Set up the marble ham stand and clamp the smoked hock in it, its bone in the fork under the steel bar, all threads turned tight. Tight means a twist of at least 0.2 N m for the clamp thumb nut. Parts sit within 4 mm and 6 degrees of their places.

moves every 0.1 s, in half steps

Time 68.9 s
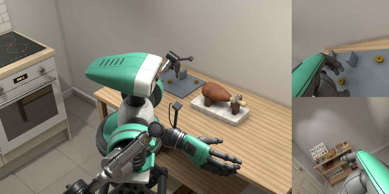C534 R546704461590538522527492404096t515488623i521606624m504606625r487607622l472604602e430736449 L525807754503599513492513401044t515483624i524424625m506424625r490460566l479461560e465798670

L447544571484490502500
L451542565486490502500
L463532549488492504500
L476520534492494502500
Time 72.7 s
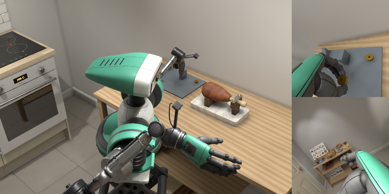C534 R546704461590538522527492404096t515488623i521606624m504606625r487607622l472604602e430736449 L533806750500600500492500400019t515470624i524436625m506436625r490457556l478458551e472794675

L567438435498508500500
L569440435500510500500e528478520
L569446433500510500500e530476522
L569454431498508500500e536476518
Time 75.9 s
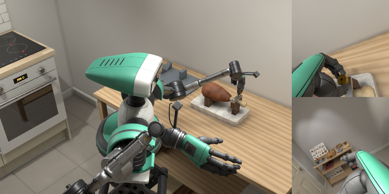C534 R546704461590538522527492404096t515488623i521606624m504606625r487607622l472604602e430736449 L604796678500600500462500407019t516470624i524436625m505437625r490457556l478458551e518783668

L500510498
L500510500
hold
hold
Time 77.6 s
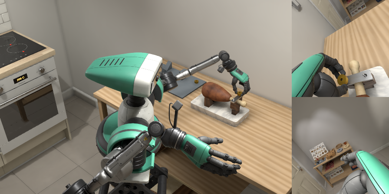C534 R546704461590538522527492404096t515488623i521606624m504606625r487607622l472604602e430736449 L604798678499600500417499556018t515470624i524436625m506437625r490457556l478458551e509775679

L500498500498566498500t500495499i499502499m500502499
L500498498500524498500t500501500i499500500m500499500
L498498500500506500500t500501500i500499500
L498498500500496500500t500501500i500498500m500498500
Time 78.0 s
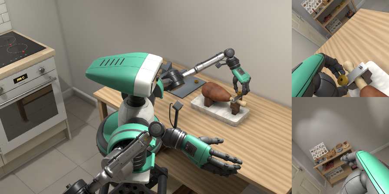C534 R547704461590538522527492404096t515488623i521606624m504606625r487607622l472604602e430736449 L604798678500600500438500579022t515472624i524434625m506435625r490457556l478458551e516772677

L500498500500458500500t500502500i500498500m500498500
L500496500500416500500t500503500i500497500m500497500e434530523
L498496500500398500500i500499500
L498496498500396500500
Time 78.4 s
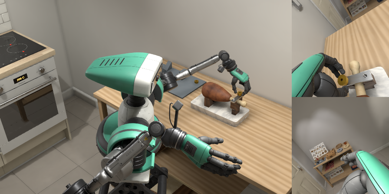C534 R547704461590538522527492404096t515488623i521606624m504606625r487607622l472604602e430736449 L604797678499600500407499538028t515475624i524432625m506432625r490457556l478458551e505777681

L500496498500396500500i500499500m500499500r500501502l500500503e470514506
L502498498500396498500r500504504l501502505
L502502498500396500500
L502504500500396500500t500501500r500501506l500501502
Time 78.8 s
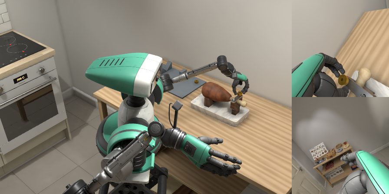C534 R546704461590538522527492404096t515488623i521606624m504606625r487607622l472604602e430736449 L604797678500600500408500462029t515475624i524431625m506431625r490460559l478460555e503780680

L500502500500394500500m500499500l500500502
L500502500500402500500
L500500498500438502500r500500502l500500502
Lr500500502
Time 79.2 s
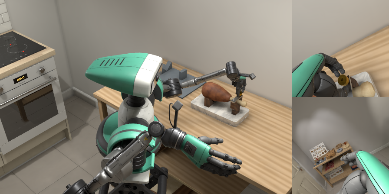C534 R547704460590538522527492404096t515488623i521606624m504606625r487607622l472604602e430736449 L604797678501600500450500413030t515476624i524431625m506430625r490460564l478460557e514782672

L500502500500496502500
Ll501501502
Lr500500501
Lt500498500i500502500m501502500
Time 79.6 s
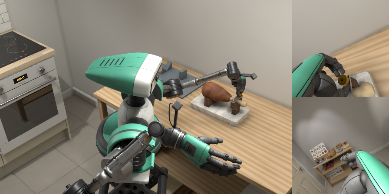C534 R546704461590538522527492404096t515488623i521606624m504606625r487607622l472604602e430736449 L604798678500600500452500412030t515476624i524431625m506430625r490460566l479461559e515782672

Lt500496500i500504500m501505500
L500500500500498500500i500504500m500505500
Lt500496500i500504500m500505500
L500500500500500500500t500501500i500499500m500501500
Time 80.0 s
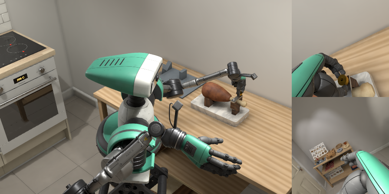C534 R547704461590538522527492404096t515488623i521606624m504606625r487607622l472604602e430736449 L604798678500600500453500412023t515472624i524434625m506435625r490460566l479461560e515782672

L500500500500514500500t502485496i499507498m500507497r500500498l500500499
L500500500500534500500t503470488i498514495m499514493r500500497l500500497
L500500500500562500500m499513494l501500497
L500500500500588500500t502476491i498512496m499512495r500500497
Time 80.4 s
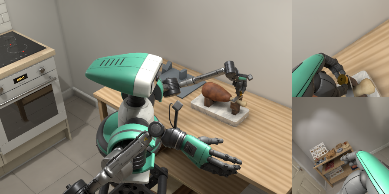C534 R547704460590538522527492404096t515488623i521606624m504606625r487607622l472604602e430736449 L605798678500600500431500427018t515469623i524436625m506436624r490460564l479461557e510782676

L498498500500600500500t502474490i498514496m500513495r500500497l501499498
L500498500500600500500t502473489l500500498
L500498500498600500500i498515495m500514494r500500497l500500498
L500500500498602500500t502475491i498513496m499513495l500500498
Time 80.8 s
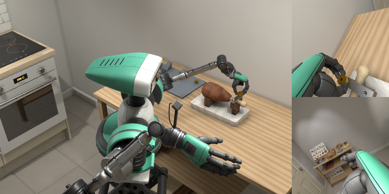C534 R546704461590538522527492404096t515488623i521606624m504606625r487607622l472604602e430736449 L604798678499600500400499494018t515469623i524436625m507436625r491460560l479460555e501778682

L500500500500600500500t502478492i498512496m499512495r500500497l500499498
L500500500500600500500t502480493i498510497m499510496l500499498
L500500500500602500500t502482494i498509497m500509496r499499498l500499498
L500500500500594500500t501487496i499507498m500506498
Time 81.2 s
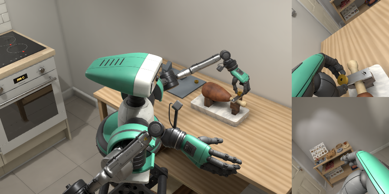C534 R546704461590538522527492404096t515488623i521606624m504606625r487607622l472604602e430736449 L604798678499600500423499564018t515470624i524436625m506436625r490460558l479459552e511774679

L500500500500560498500t500496499i500502499m500502499r500500501l500500501
L500500500500524500500t500501500i501500500m500499500
Li500499500
L498500500500494500500t500501500i500498500m500498500
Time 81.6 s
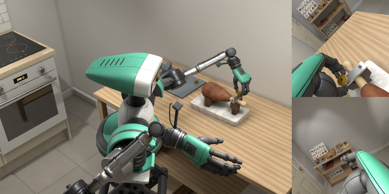C534 R547704461590538522527492404096t515488623i521606624m504606625r487607622l472604602e430736449 L605798678500600500444500583022t515472624i525435625m506435625r490460558l478459553e518771676

L498498500500460500500t500501500i500497500m500498500
L500496500500424500500t500503500i500496500m500496500
L498494500500406500500i500498500m500497500e428524527
L498496500500404498500r500500502l500500502
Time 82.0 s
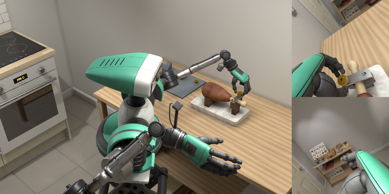C534 R547704461590538522527492404096t515488623i521606624m504606625r487607622l472604602e430736449 L604797678499600500412499548028t514474624i524431625m506431625r490460559l478459553e507775681

L500498500500404498500r500500504l500500503
L502498498500404500500i499499500r500501504l500500503
L502498498500404500500t501501500r500501503e504512494
L502500498500402500500r500500502l500500502
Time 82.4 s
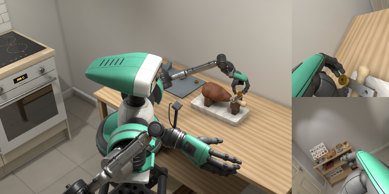C534 R546704461590538522527492404096t515488623i521606624m504606625r487607622l472604602e430736449 L604797678500600500403500477029t515475624i524431625m506431625r491461563l478459556e501777682

L500502500500402500500r500500502
L500502500500402500500r500499503l501502503
L500504500500402500500
L500504498500410500500l500501501
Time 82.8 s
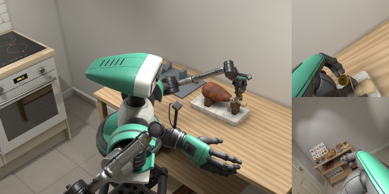C534 R546704461590538522527492404096t515488623i521606624m504606625r487607622l472604602e431736449 L604798678501600500443500418030t515476624i523430625m506431625r491460566l479461559e512781675

L500502496500444502500
L500500498
L500500500500496502500
hold
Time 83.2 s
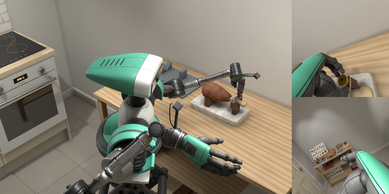C534 R547704460590538522527492404096t515488623i521606624m504606625r487607622l472604602e431736449 L605798678500600500465500406030t515476624i523430625m506431625r491460566l478461559e518781671

hold
Lt500499500i500501500m501502500
L500500500500498500500t500496500i500504500m501504500
Lm500504500
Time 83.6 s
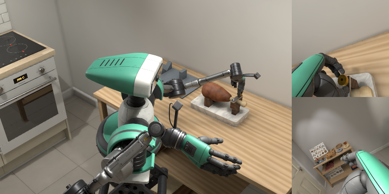C534 R547704460590538522527492404096t515488623i521606624m504606625r487607622l472604602e430736449 L605798678500600500466500406027t515475624i523432625m507433625r491460566l478461559e518781670

Li500504500m500504500
L500500500500514500500t500497500i500504500m500503500
L500500500500534500500t500501500i500499500m500499500
L500500500500566502500t501485496i499506498m499507497r499500498l501500499
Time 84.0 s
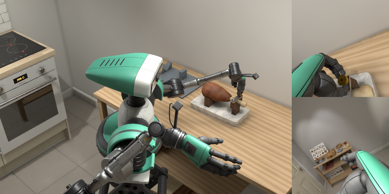C534 R547704460590538522527492404096t515488623i521606624m504606625r487607622l472604602e431736449 L605798678500600500455500410022t516473624i524435625m506436625r491460566l478461559e515781672

L498500500500594502500t503469488i498514495m499514494r500500497l501500497
L498498500498606500500t504462482i498519493m499518491r500500497
L500498500498610500500t503465484m500517492r500500497l501500497
L500498500500610498500t502467485m500518492r500500497
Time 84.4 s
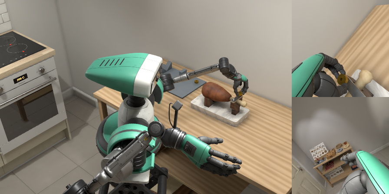C534 R546704461590538522527492404096t515488623i521606624m504606625r487607622l472604602e430736449 L604798678499600500406499466017t517469623i524436625m506437624r490460563l479461556e503778681

L500498500498608498500t502470487i497517494m500516493r500500497l500499498
L500498500498608500500t502473489i497515495m499514494r500500497l500500498
L502498500498610500500t502477491i497512496m499512495r500500497l500500498
L502500500500610500500t501480493i498510497m499510496l500499498
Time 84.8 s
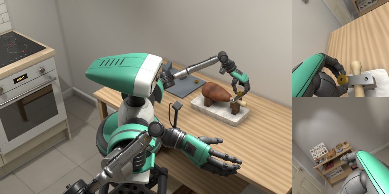C534 R546704461590538522527492404096t515488623i521606624m504606625r487607622l472604602e430736449 L604798678499600500411499545018t516469624i524436625m506437624r491460559l479461554e506774682

L500500500500602498500t501486496i498507498m500507498l500499499
L500498498500564498500t500495499i500503500m500503500r500500501
L500498498500524500500t500500499i501500500m501500500l500501501
L498498500500506500500t500500499i501499500m500499500
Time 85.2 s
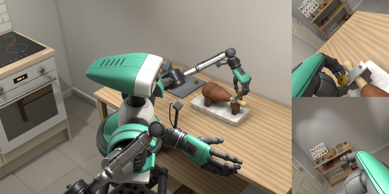C534 R547704461590538522527492404096t515488623i521606624m504606625r487607622l472604602e431736449 L605798678500600500443500582021t516472624i525436625m506436625r491460559l479460553e517770677

L498500500500496500500t500500499i500498499m500498499
L498498500500462500500t500501500i500497500m500497500
L500496502502426500500t500502500i500496500m500496500
L500494500502410500500i500499500m500498500
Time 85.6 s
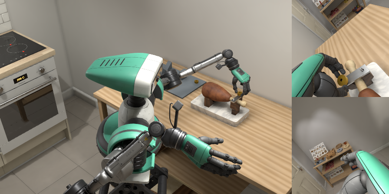C534 R547704461590538522527492404096t515488623i521606624m504606625r487607622l472604602e431736449 L605798678499600500423499564026t516473624i525432625m506433625r491460559l478461553e510773680

L498496498500408498500t500503500i499500500m500499500r500500502l500500502
L500498498498408498500i499500500m500499500l501501502
L502498498498408500500t500501501i499499501r500500502l501501503e478506504
L502498498500408500500r500500502
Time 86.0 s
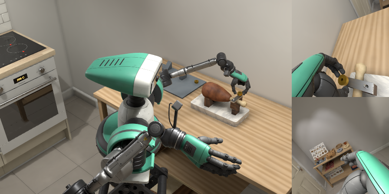C534 R546704461590538522527492404096t515488623i521606624m504606625r487607622l472604602e430736449 L604797678499600500400499499029t515476624i524432625m506431625r491460562l479461556e500774684

L500500500500406500500i500499500l500500502
L500502500500406500500r500500502l500500502
L500502500500406500500r500500502
L500504500500408500500
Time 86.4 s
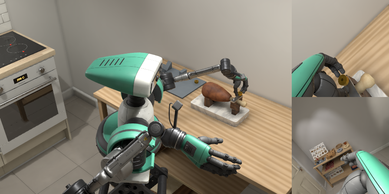C534 R546704461590538522527492404096t515488623i521606624m504606625r487607622l472604602e430736449 L604797678500600500424500435030t515476624i524431625m506431625r491460564l479462558e506777680

L502504498500414500500r499500502l500499501
L502502498500446502500
L500500498500480502500
Ll500500501
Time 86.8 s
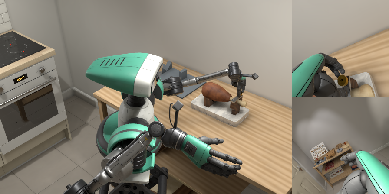C534 R547704460590538522527492404096t515488623i521606624m504606625r487607622l472604602e430736449 L605798678501600500457500410030t515476624i524431625m506431625r490460566l479461559e515780673

hold
hold
hold
hold
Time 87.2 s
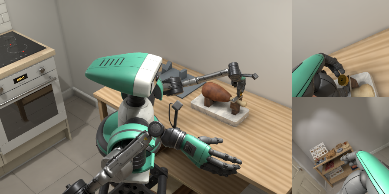C534 R546704461590538522527492404096t515488623i521606624m504606625r487607622l472604602e430736449 L605798678500600500457500410030t515476624i524431625m506431625r490460566l478461560e515780673

L500502498
hold
L500500500
hold
hold
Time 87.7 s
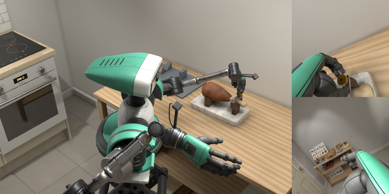C534 R546704461590538522527492404096t515488623i521606624m504606625r487607622l472604602e430736449 L605798678500600500457500410030t515476624i524431625m506431625r490460566l478461560e515780673

L500500500500496500500t500495500i500504500m500504500
L500500500500492500500
L500498500500494500500t499495500i500504500m500504500
Lt499500500i500499500m500499500
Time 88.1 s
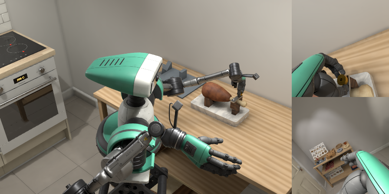C534 R546704461590538522527492404096t515488623i521606624m504606625r487607622l472604602e430736449 L605798678500600500460500408023t515472625i524434625m506434625r490460566l478461560e516780672

L500498500500512500500t501484495i499506498m500507497r500499498l501500499
L500500500500534500500t503470488i498514496m500514494r500500497l501500497
L498500500500566500500t504464483i498517494m499518492
L498498502500592500500t504467485m499517493r500500497l501500497
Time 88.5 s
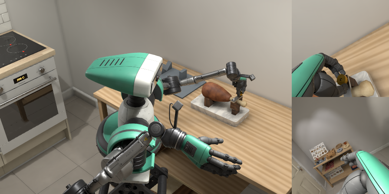C534 R547704460590538522527492404096t515488623i521606624m504606625r487607622l472604602e430736449 L605798678500600500437500422018t515468624i524436625m506435624r490460564l479461557e510779677

L500498502500602500500t504468486r500500497
L500498500500604500500t503471488i497515495m500515494l501500498
L500498500498606500500t502473489i497513496m501513495r500500497l500500498
L502498500498606500500t501477491i498511497m501511496l500500498
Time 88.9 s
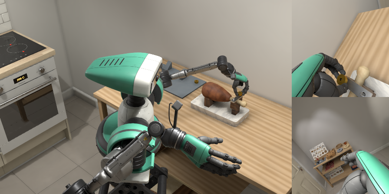C534 R546704461590538522527492404096t515488623i521606624m504606625r487607622l472604602e430736449 L604798678499600500401499489018t516468624i524436625m505436625r490460561l479461555e500774684

L502498500498606498500t501479492i498510497m501510496r500499497l500500498
L500498500500606498500t501481494i498509498m500509497l500499498
L500500500500606500500t500484495i498508498m500508497r500499498
L500500500500598500500t500488496i499506498m500506497
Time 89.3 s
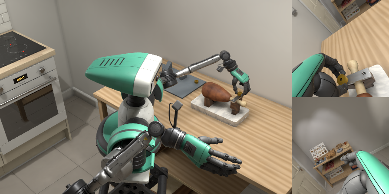C534 R546704461590538522527492404096t515488623i521606624m504606625r487607622l472604602e430736449 L604798678499600500422499563019t516469624i523436625m506435625r490459558l479460552e510772681

L500500498500564498500t500495499i500502499m500502499r500500501
L500500498500524500500t500499500i500499500m500499500l500501501
L498498500500506500500t500500499i500498500
L498498500500496500500t500500499i500498500m500498500
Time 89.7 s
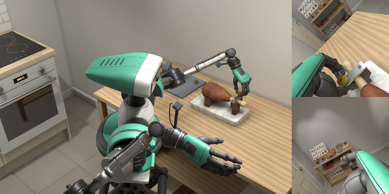C534 R547704461590538522527492404096t515488623i521606624m504606625r487607622l472604602e430736449 L605798678500600500444500583022t516471624i524434625m506434625r490459558l478461553e517770677

L500498500502460500500t500501500i500497500m500498500
L500498502502422500500t500502500i500497500m500496500
L498496500500406500500t501502500i500499500m500498500
L498494498500402500500t500503500r500500502l501500502
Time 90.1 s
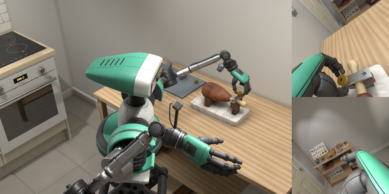C534 R547704461590538522527492404096t515488623i521606624m504606625r487607622l472604602e430736449 L604798678499600501412499547028t516473624i524431625m506430625r490459559l478461553e505772683

L500496498500402498500i500500501r500500503l500500503e458500517
L502498498498402498500i500499500r500500504l500500503
L502500498498402498500i500499500r500500504
L502502500500402500500l501500502
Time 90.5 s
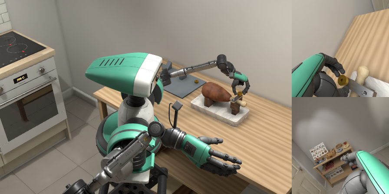C534 R546704461590538522527492404096t515488623i521606624m504606625r487607622l472604602e430736449 L604797678500600500403500476030t516475624i524431625m506430625r490460563l478461556e500773685

L500502500500402500500r500500502
L500502500500402500500r500500502l500500502
L500504498500402502500l500500502
L502502498500408502500
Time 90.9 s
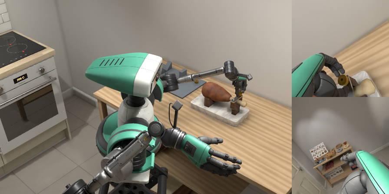C534 R546704461590538522527492404096t515488623i521606624m504606625r487607622l472604602e430736449 L604798678501600500437500423030t516476624i524431625m506430625r490460565l479461558e511778677

L502500498500442502500
L500500498500478502500
hold
hold
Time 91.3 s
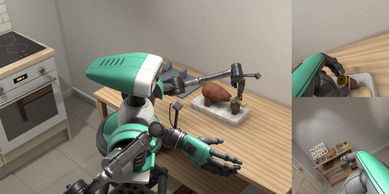C534 R547704460590538522527492404096t515488623i521606624m504606625r487607622l472604602e430736449 L605798678500600500468500405030t516476624i524431625m506431625r490460566l479461559e518779672

hold
hold
Lt499496500i500504500m500504500
L500500500500498500500
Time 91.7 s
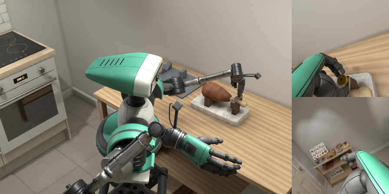C534 R547704460590538522527492404096t515488623i521606624m504606625r487607622l472604602e430736449 L605798678500600500468500405028t515475624i524431625m506431625r490460566l479461559e518779672

Li500504500m500504500
L500500500500500500500t500497500i500504500m500504500
L500500500500514500500t501493498i499503499m500503499
L500500500500534500500t502477492i498511496m500510495r500500498l500500498
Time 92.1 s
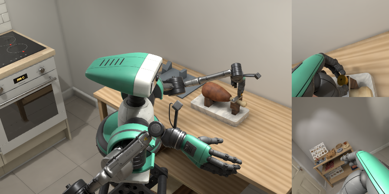C534 R546704461590538522527492404096t515488623i521606624m504606625r487607622l472604602e430736449 L605798678500600500467500406022t515472624i524435625m506435625r490460566l479461559e517779672

L498500500500566500500t504464484i498517494m499517492r500500497l501500497
L498500500500596500500t503466485m499516493
L498498500500608500500i498517494m499516493r500500497l501499497
L500498500498610500500t503470487m500515494r500500497
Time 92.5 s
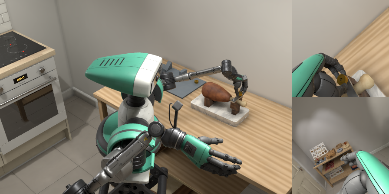C534 R546704461590538522527492404096t515488623i521606624m504606625r487607622l472604602e430736449 L604798678499600500416500446017t516468623i525436625m505436624r490460563l479461556e504775682

L502498500498610500500t502473489i497515495m500513495l500500498
L502498500500610500500t502476491i497513496m501512496r500500497l500500498
L500498500500610500500t501479493i497510497m501510496l500500498
L500500500498610500500t501482494i498509497m500508497r500499497l500499498
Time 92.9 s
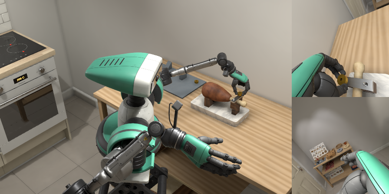C534 R546704461590538522527492404096t515488623i521606624m504606625r487607622l472604602e430736449 L604798678499600501403499525018t515469624i524436625m506436625r490460559l479460553e502772685

L500500502498610500500t501485495i498508498m500507497
L500500500498604498500t500489497i499506498m500505498
L500500498500566498500t500496499i500502499m500502499r500500501
L500500498502526500500t500501500i500499500m501500500r500501501l500501501
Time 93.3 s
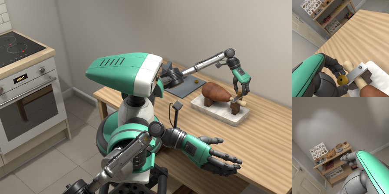C534 R547704461590538522527492404096t515488623i521606624m504606625r487607622l472604602e430736449 L605798678500600499439501579019t515470624i523436625m506436625r491459557l479459552e516770678

Lm500498500
L500498500500496500500t500501500i500498500m500498500
L500498500500460500500t500501500i500497500m500497500
L500498500500424500500t500503500i500496500m500496500
